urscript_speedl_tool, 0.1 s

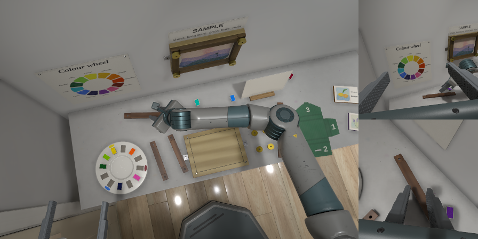R -104 1120 306, -43 85 31, 58 0 81, 34. L -261 730 -49, 2 21 98, 100 -6 -1, 128. Base. Camera 2000, 0 97 24, 100 0 0

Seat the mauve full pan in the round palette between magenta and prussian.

speedl(in_tool([-0.064, 0.191, 0.011, -0.01, 0.00, 0.03]), a=5) # right
rq_move(187) # right
speedl(in_tool([0.000, 0.000, 0.000, 0.00, 0.00, 0.00]), a=5) # left
rq_move(0) # left
set_base([0.000, 0.000, 0.00])
